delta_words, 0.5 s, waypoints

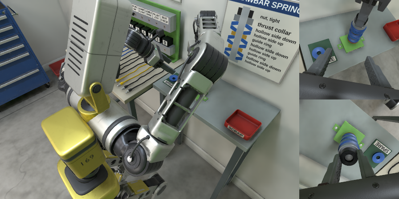R 183 515 677, 0 100 0, -100 0 0, 32. L 55 500 677, 70 70 10, 13 0 -99, 68. Base. Camera 676, -5 72 69, 100 7 0

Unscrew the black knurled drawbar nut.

R up 1 ccw 57 close 32 L right 0 B500500500
